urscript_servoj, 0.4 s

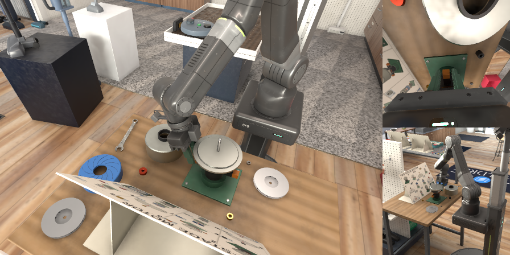R joints 26 43 89 21 58 52, 462 -184 76, 1 34 -94, -100 1 0, 27. Torso joints 453. Base. Camera 870 -36 614, -67 -26 -69, -40 92 4
servoj([0.4490, 0.7446, 1.5617, 0.3733, 1.0155, 0.9070])
rq_move(193)
set_torso([0.453])
set_base([0.000, 0.000, 0.0000])

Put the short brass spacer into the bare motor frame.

servoj([0.4864, 0.7767, 1.4425, 0.3364, 1.0693, 0.9919])
rq_move(168)
set_base([0.000, 0.000, -0.0005])
